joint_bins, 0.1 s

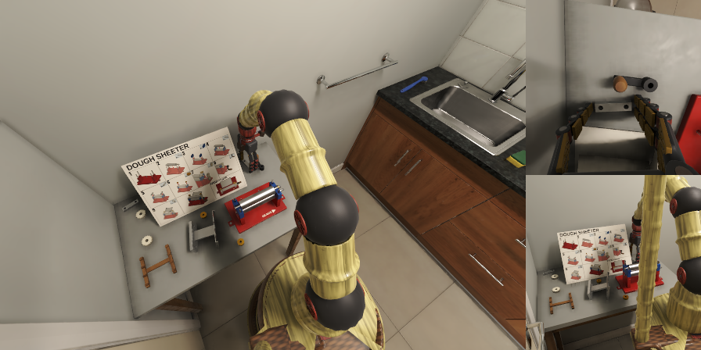R joints -2 35 29 72 5 45 -113, 698 42 879, -1 6 -100, -93 -36 -1, 83. Torso joints 252. Base. Camera 49 170 1732, 54 -18 -83, -31 -95 0

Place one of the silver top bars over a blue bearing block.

128 128 128 128 128 128 128 84 128 128 128 128
